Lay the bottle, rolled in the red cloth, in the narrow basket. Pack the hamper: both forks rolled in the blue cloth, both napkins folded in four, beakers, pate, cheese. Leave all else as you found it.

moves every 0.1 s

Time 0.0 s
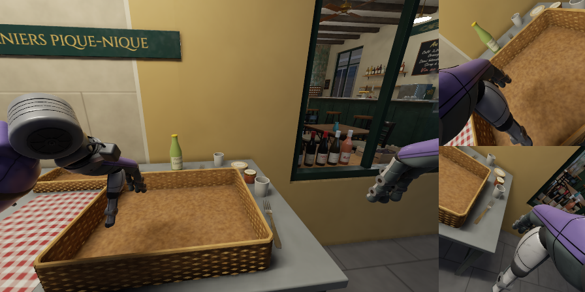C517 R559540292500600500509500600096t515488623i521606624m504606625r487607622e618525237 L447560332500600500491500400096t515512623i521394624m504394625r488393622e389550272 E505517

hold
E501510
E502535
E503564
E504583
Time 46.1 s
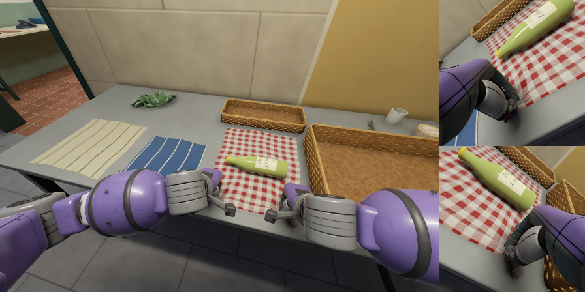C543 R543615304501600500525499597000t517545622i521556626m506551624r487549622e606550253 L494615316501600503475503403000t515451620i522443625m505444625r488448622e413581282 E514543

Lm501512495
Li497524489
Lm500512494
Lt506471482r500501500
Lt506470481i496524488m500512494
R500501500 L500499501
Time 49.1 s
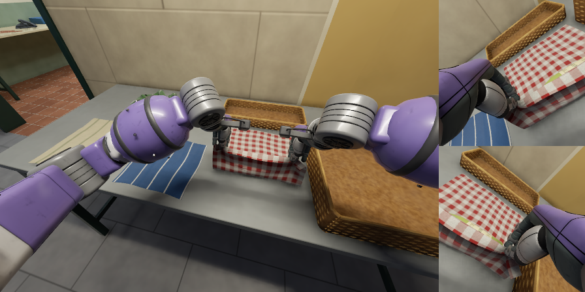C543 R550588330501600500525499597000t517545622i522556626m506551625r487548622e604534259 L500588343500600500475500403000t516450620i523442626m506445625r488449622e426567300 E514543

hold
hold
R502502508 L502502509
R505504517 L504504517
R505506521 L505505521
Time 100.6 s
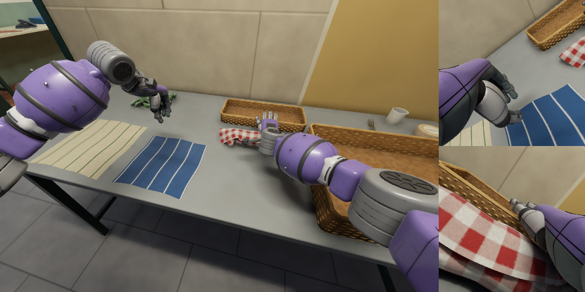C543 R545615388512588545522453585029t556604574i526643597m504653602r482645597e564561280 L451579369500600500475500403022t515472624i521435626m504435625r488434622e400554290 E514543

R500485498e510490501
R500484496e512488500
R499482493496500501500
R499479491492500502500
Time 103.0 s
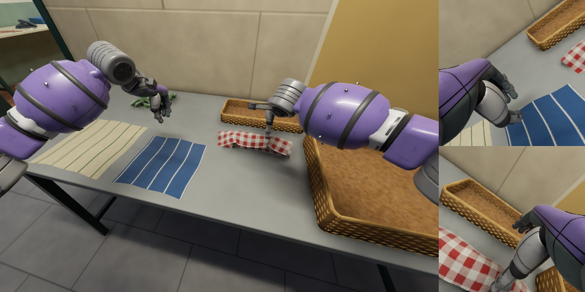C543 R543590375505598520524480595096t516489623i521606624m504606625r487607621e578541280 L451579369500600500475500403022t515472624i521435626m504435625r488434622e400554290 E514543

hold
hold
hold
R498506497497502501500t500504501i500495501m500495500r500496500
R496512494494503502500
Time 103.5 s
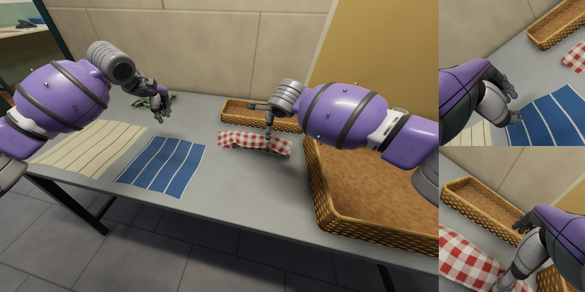C543 R543592374505599516526483595096t515490623i521603625m504603625r487604621e577542280 L451579369500600500475500403022t515472624i521435626m504435625r488434622e400554290 E514543

R495514494493502502500i500497501
R495514494493502502500
R495514493493503502500
R496515493494503502500
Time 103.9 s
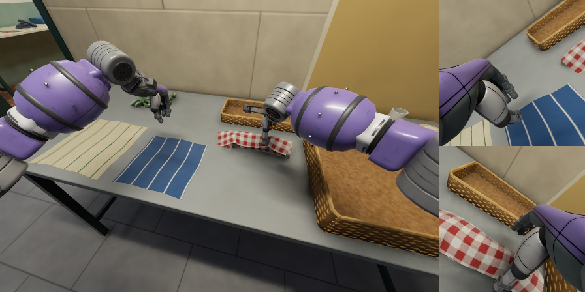C543 R540598371502600506530494595095t515492624i521602625m504601625r487602621e574544281 L451579369500600500475500403022t515472624i521435626m504435625r488434622e400554290 E514543

R498515496
R499516499
R500516500
R500516500499500500500
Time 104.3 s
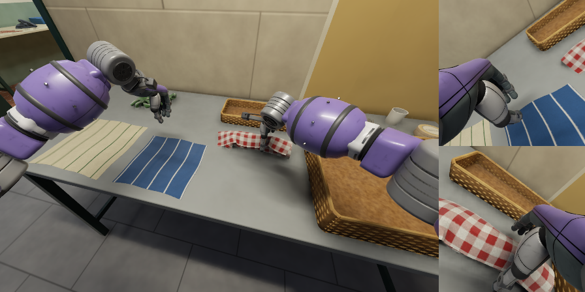C543 R540605370501600504531496595095t515492624i521602625m504601625r487602621e573547281 L451579369500600500475500403022t515472624i521435626m504435625r488434622e400554290 E514543

R500515500
R500515500e497504500
R500516500
R500515500
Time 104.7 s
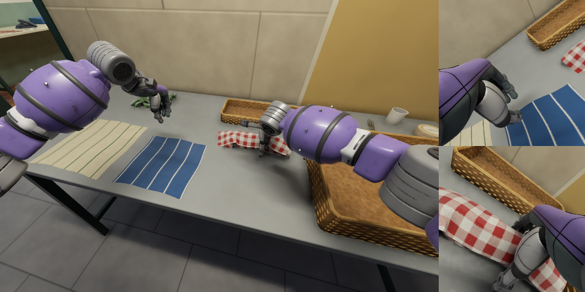C543 R540611370501600503531496595095t515492624i521602625m504601625r487602621e571550281 L451579369500600500475500403022t515472624i521435626m504435625r488434622e400554290 E514543

R500510500
hold
hold
Rt500505500i500497500m500497500r500496500
Rt500510500i500491500m500491500r500490500
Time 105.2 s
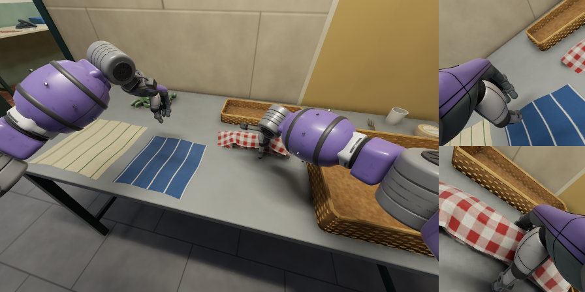C543 R540613370501600503531496595092t515493624i521601625m504601625r487601621e570551281 L451579369500600500475500403022t515472624i521435626m504435625r488434622e400554290 E514543

Rt500513500i500488500m500487500r500487500
Rt500513500i500489500m500488500r500487500
Rt500514500i500488500m500488500r500487500
Rt500514500i500488500m500488500r500487500
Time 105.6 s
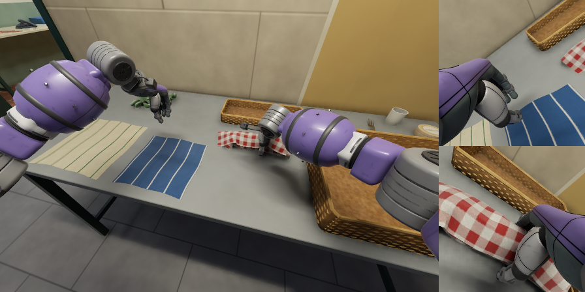C543 R540613370501600504531496595065t515508624i521588625m504587625r487587621e570551281 L451579369500600500475500403022t515472624i521435626m504435625r488434622e400554290 E514543

Rt500512500i500488500m500488500r500488500
Rt500499500i500488500m500488500r500488500
Rt499499500i500501500m500488500r500492500
Rt500518498i500492499m500496499r500497500
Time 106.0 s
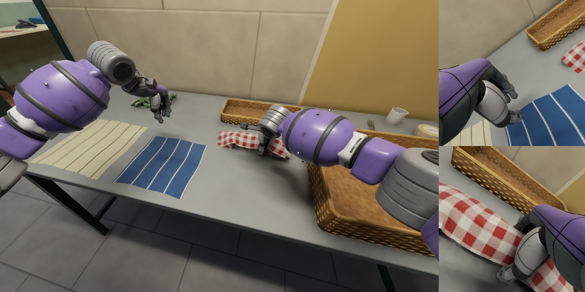C543 R540613370501600503531496595055t516506624i521578626m504575626r487574622e570551281 L451579369500600500475500403022t515472624i521435626m504435625r488434622e400554290 E514543

Rt501539492i499483496m500493497r501495499
Rt503552485i499475494m501489495r501493498
Ri499474493m501487495r501493498
Rm501486496
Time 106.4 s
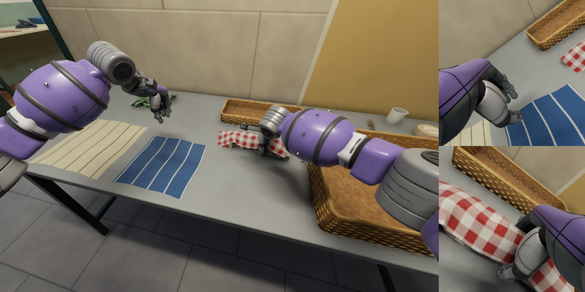C543 R540613370501600503531496595052t516511624i521578625m504577625r487575622e570551281 L451579369500600500475500403022t515472624i521435626m504435625r488434622e400554290 E514543

Rt503549484i500473493
Rt503550483m500485496r500494499
hold
Rt503550483i499472493
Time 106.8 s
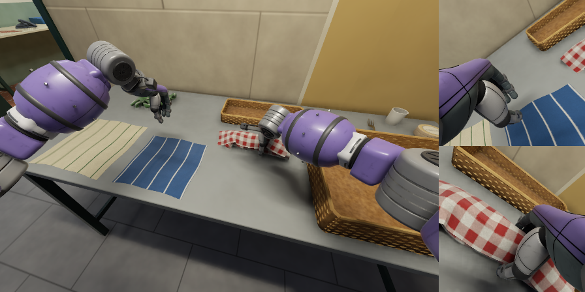C543 R540613370501600503531496595051t517511624i521579625m504577625r487576622e570551281 L451579369500600500475500403022t515472624i521435626m504435625r488434622e400554290 E514543

Rm501484496
Rt503550483
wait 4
R500497500
hold
hold
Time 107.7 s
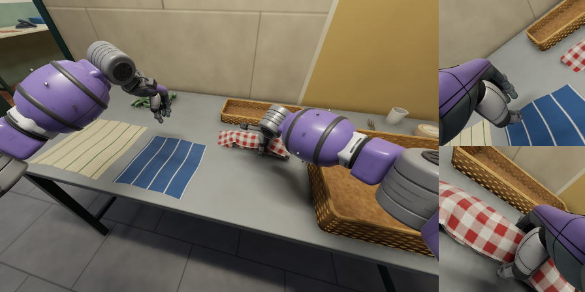C543 R540613370501600503531496595051t517512624i521579625m504577626r487576622e570551281 L451579369500600500475500403022t515472624i521435626m504435625r488434622e400554290 E514543

hold
R500494500
R500491500
R501488501
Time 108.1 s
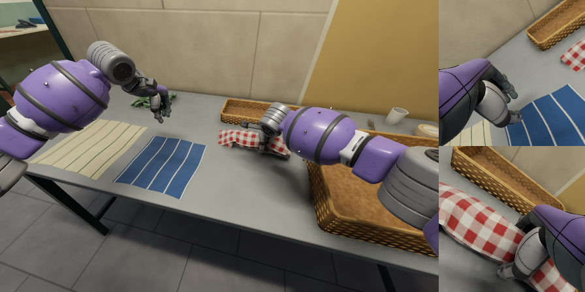C543 R540611370501600503531496595051t517512624i521579625m504577626r487576622e571550281 L451579369500600500475500403022t515472624i521435626m504435625r488434622e400554290 E514543

R501485501
R502481502501499500500
R503480503502498499500
R505479504502498499500
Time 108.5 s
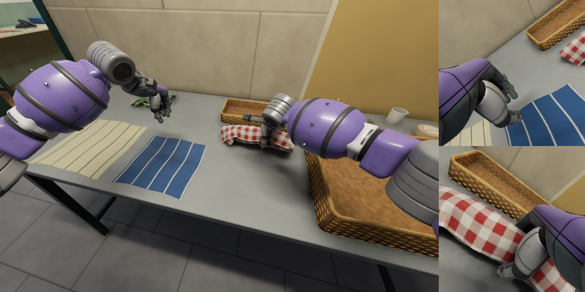C543 R541604371502600505529494596051t517512624i521579625m504577626r487576622e572548281 L451579369500600500475500403022t515472624i521435626m504435625r488434622e400554290 E514543

R505477505502498500500
R505477504502498500500
R505477504502498500500t503550483e505487501
R506476505502498499500e504486501
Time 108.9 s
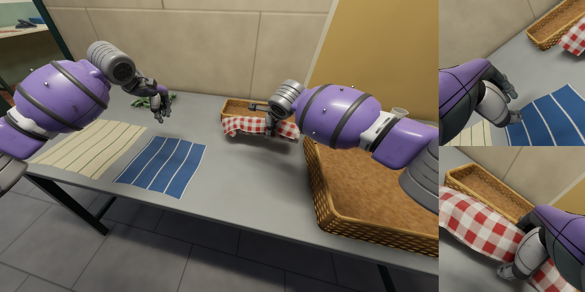C543 R544595373502600508526492596051t517512624i521579625m504577626r487576622e575543281 L451579369500600500475500403022t515472624i521435626m504435625r488434622e400554290 E514543

R505478505502498499500m500483495e504489499
R503486503e502494500
Re501497500
hold
hold
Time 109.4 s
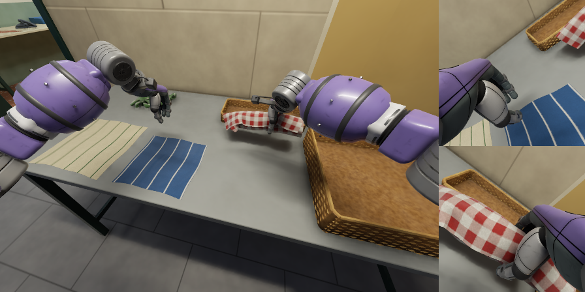C543 R545591375503600509525490596051t517512624i521579625m504577626r487576622e575540281 L451579369500600500475500403022t515472624i521435626m504435625r488434622e400554290 E514543

hold
hold
hold
R500499499
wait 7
B501500500
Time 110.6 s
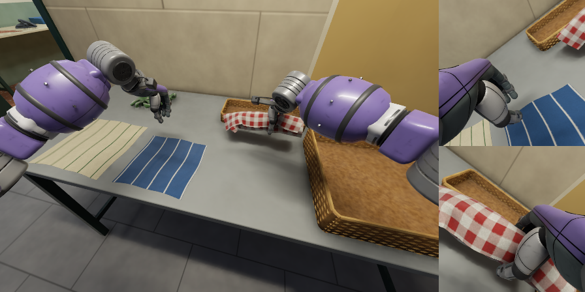C543 R545591374503600509525490596051t517512624i521579625m504576626r487576622e575541280 L451579369500600500475500403022t515472624i521435626m504435625r488434622e400554290 E514543

B503500500
B505500500
B506500500
B507500500
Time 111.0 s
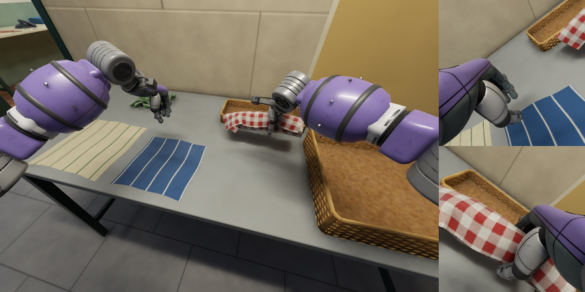C543 R545591374503600509525490596051t517512624i521579625m504576626r487576622e576541281 L451579369500600500475500403022t515472624i521435626m504435625r488434622e400554290 E514543

B508500500
B509500500
B509500500
B510500500
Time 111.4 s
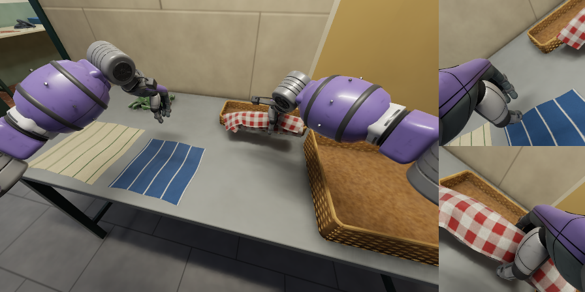C543 R545591374503600509525490596051t517512624i521579625m504576626r487576622e575541280 L451579369500600500475500403022t515472624i521435626m504435625r488434622e400554290 E514543

B510500500
B511500500
B510500500
B509500500
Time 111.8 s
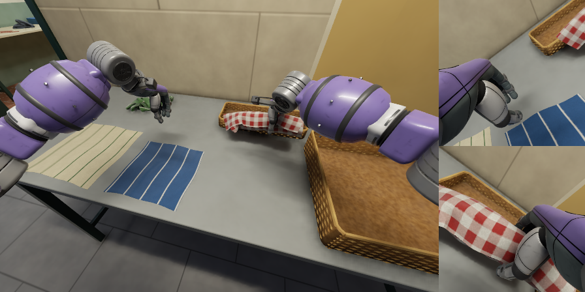C543 R545591374503600509525490596051t517512624i521579625m504576626r487576622e576541281 L451579369500600500475500403022t515472624i521435626m504435625r488434622e400554290 E514543

B509500500
B508500500
B507500500
B506500500
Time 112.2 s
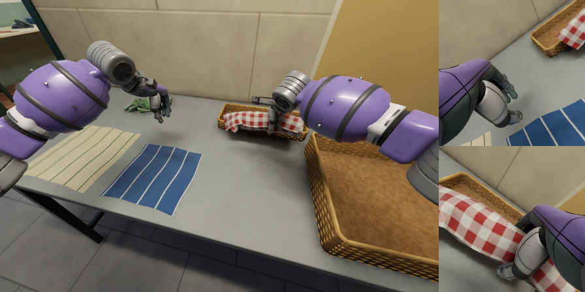C543 R545591374503600509525490596051t517512624i521579625m504576626r487576622e576541281 L451579369500600500475500403022t515472624i521435626m504435625r488434622e400554290 E514543

B504500500
B503500500
hold
hold
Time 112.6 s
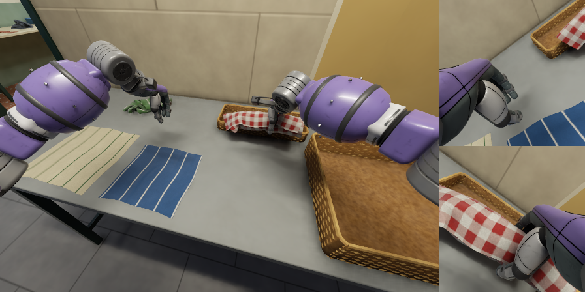C543 R545591374503600509525490596051t517512624i521579625m504576626r487576622e575541280 L451579369500600500475500403022t515472624i521435626m504435625r488434622e400554290 E514543

B502500500
B503500500
B505500500
B506500500
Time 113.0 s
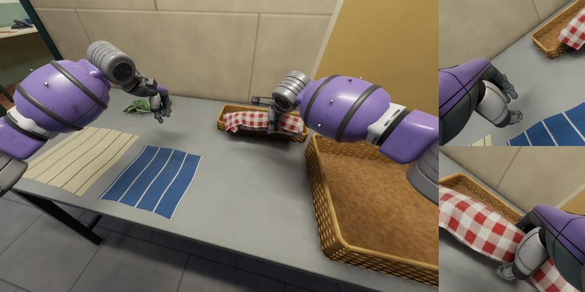C543 R545591374503600509525490596051t517512624i521579625m504576626r487576622e576541281 L451579369500600500475500403022t515472624i521435626m504435625r488434622e400554290 E514543

B508500500
B509500500
B509500500
B510500500
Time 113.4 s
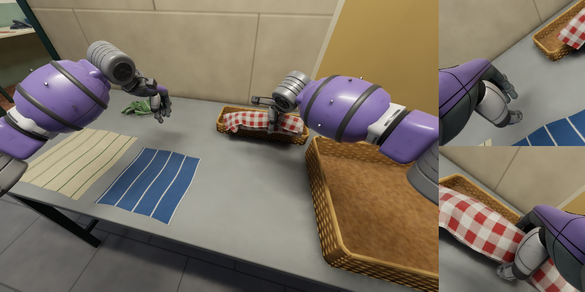C543 R545591374503600509525490596051t517512624i521579625m504576626r487576622e575541280 L451579369500600500475500403022t515472624i521435626m504435625r488434622e400554290 E514543

B510500500
B510500500
B510500500
B510500500
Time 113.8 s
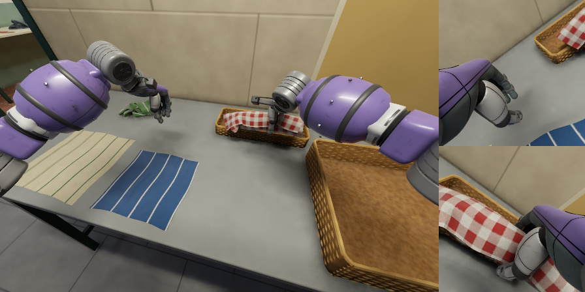C543 R545591374503600509525490596051t517512624i521579625m504576626r487576622e575541280 L451579369500600500475500403022t515472624i521435626m504435625r488434622e400554290 E514543

B509500500
B508500500
B507500500
B506500500
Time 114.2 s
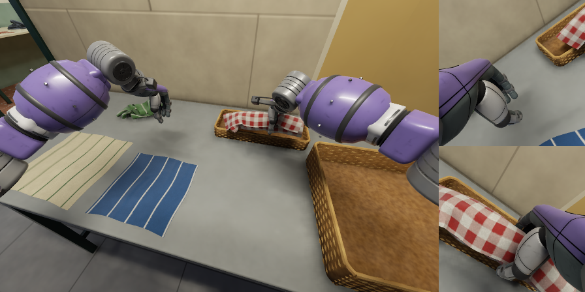C543 R545591374503600509525490596051t517512624i521579625m504576626r487576622e575541280 L451579369500600500475500403022t515472624i521435626m504435625r488434622e400554290 E514543

B505500500
hold
hold
B501500500
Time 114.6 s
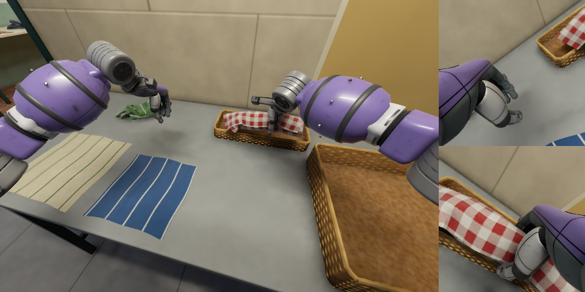C543 R545591374503600509525490596051t517512624i521579625m504576626r487576622e575541280 L451579369500600500475500403022t515472624i521435626m504435625r488434622e400554290 E514543

B502500500
B504500500
B505500500
B507500500
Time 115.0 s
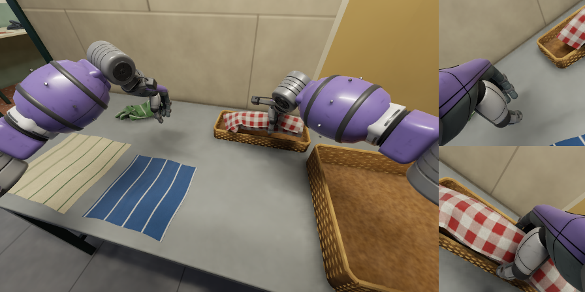C543 R545591374503600509525490596051t517512624i521579625m504576626r487576622e575541280 L451579369500600500475500403022t515472624i521435626m504435625r488434622e400554290 E514543

B508500500
B509500500
B509500500
B510500500
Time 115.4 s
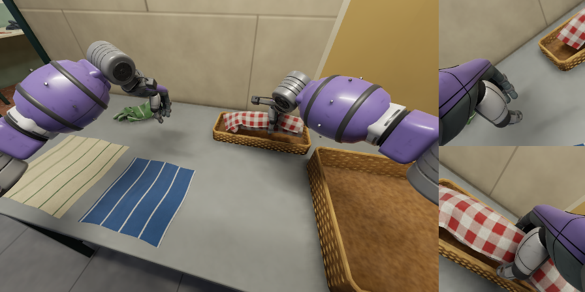C543 R545591374503600509525490596051t517512624i521579625m504576626r487576622e575541280 L451579369500600500475500403022t515472624i521435626m504435625r488434622e400554290 E514543

B510500500
B510500500
B510500500
B510500500
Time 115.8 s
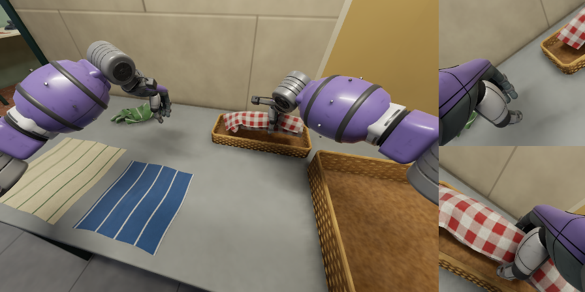C543 R545591374503600509525490596051t517512624i521579625m504576626r487576622e575541280 L451579369500600500475500403022t515472624i521435626m504435625r488434622e400554290 E514543

B509500500
B508500500
B506500500
B505500500
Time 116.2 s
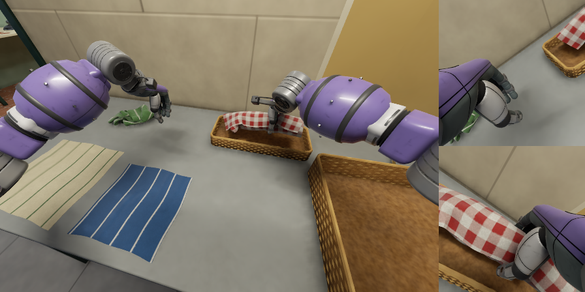C543 R545591374503600509525490596051t517512624i521579625m504576626r487576622e575541280 L451579369500600500475500403022t515472624i521435626m504435625r488434622e400554290 E514543

B504500500
hold
hold
hold
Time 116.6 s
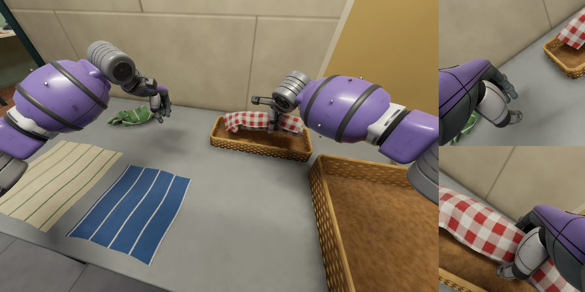C543 R545591374503600509525490596051t517512624i521579625m504576626r487576622e575541280 L451579369500600500475500403022t515472624i521435626m504435625r488434622e400554290 E514543

hold
hold
R500505502
R500511505
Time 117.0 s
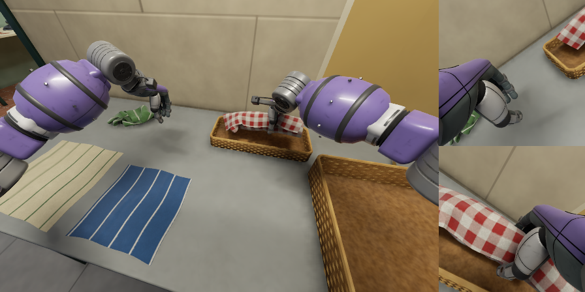C543 R545592375503600509525490596051t517512624i521579625m504576626r487576622e575541281 L451579369500600500475500403022t515472624i521435626m504435625r488434622e400554290 E514543

R500514505
R500513504500500501500
R500513503
R500513502
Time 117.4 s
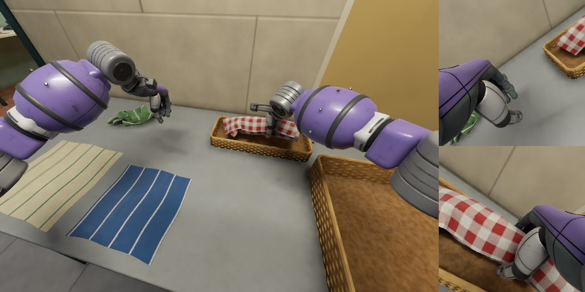C543 R545599377502600509525491596051t517512624i521579625m504576626r487575622e572545281 L451579369500600500475500403022t515472624i521435626m504435625r488434622e400554290 E514543

R500514501
R500514500
R500512500501500500500
R500511499
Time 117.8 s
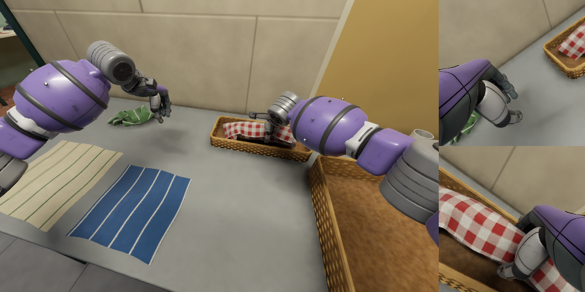C543 R545605377502600509525490596051t517512624i521579625m504576626r487576622e570548281 L451579369500600500475500403022t515472624i521435626m504435625r488434622e400554290 E514543

R500508499
R500506500
R500504500
R500503500
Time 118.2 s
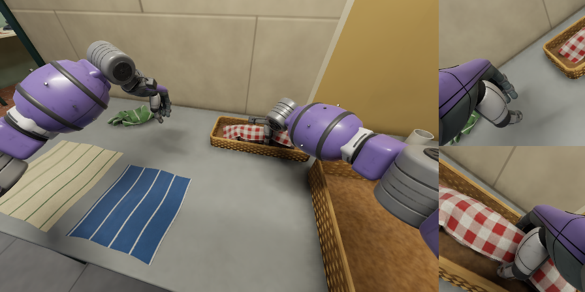C543 R545609377502599510525490596051t517512624i521579625m504576626r487576622e570550281 L451579369500600500475500403022t515472624i521435626m504435625r488434622e400554290 E514543

R500502500
R499502499
R499502499
R500502500
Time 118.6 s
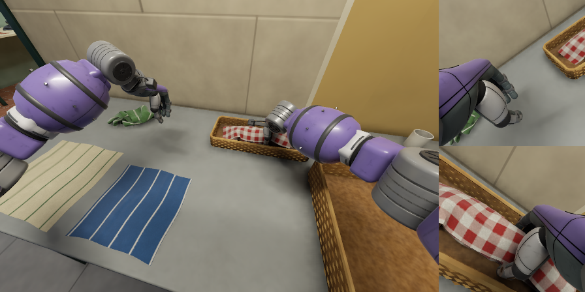C543 R545611377502599510525490596051t517512624i521579625m504576626r487576622e569551281 L451579369500600500475500403022t515472624i521435626m504435625r488434622e400554290 E514543

R500501500
hold
hold
hold
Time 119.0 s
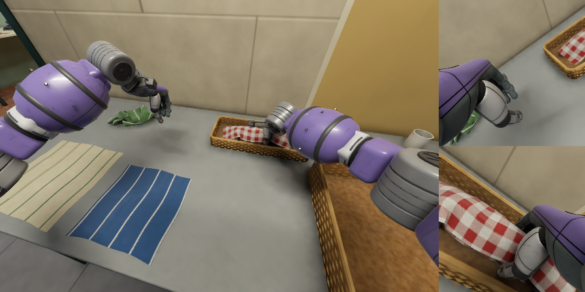C543 R545612377502599510525490596051t517512624i521579625m503576626r487576622e569552281 L451579369500600500475500403022t515472624i521435626m504435625r488434622e400554290 E514543

R500500500
R500501500
R500501500
Ri499471492
Rt503550483
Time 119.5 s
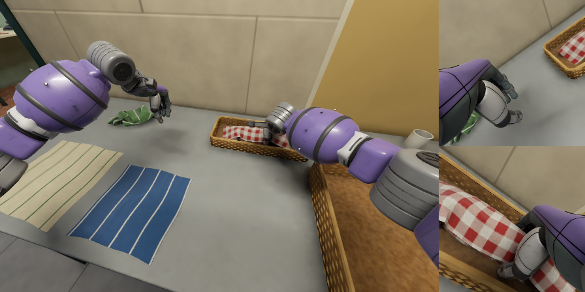C543 R545612377502599510525490596050t517512624i521579625m503576626r487576622e569552281 L451579369500600500475500403022t515472624i521435626m504435625r488434622e400554290 E514543

hold
R500502500t502548485i500472493m501484495
Rt501537492i500481497m501492498r501499500
Rt499510500i500500501m501506500r501510501
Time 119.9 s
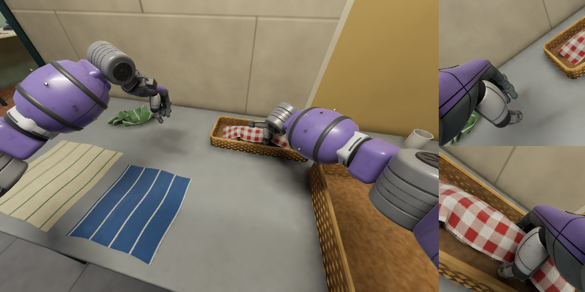C543 R545612377502599510525490596050t517512624i521578625m504576626r487576622e569552281 L451579369500600500475500403022t515472624i521435626m504435625r488434622e400554290 E514543

Rt498490501i500513501m500516500r500517500
Rt498486500i500514500m500517500r500516499
Rt498484499i500513498m500512499r500509499
Rt498486498i500505499m500504499
